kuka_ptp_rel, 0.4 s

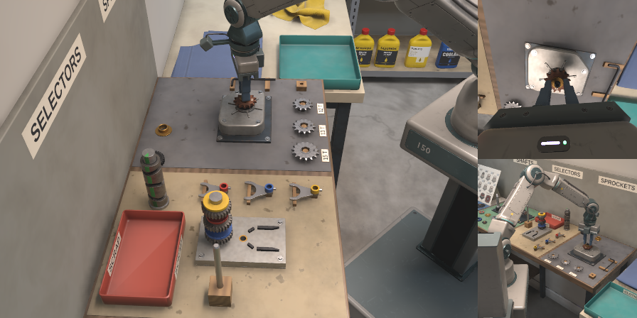R joints 26 48 -45 93 40 55 125, 373 -459 88, 1 0 -100, -50 -87 0, 24. Torso joints 563. Base. Camera 994 284 809, -45 -56 -70, -77 64 -2

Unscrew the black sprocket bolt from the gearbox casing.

PTP_REL {A1 -3.47, A2 3.23, A3 -6.36, A4 -0.19, A5 5.69, A6 3.19, A7 29.31}
GRIP(0.0)
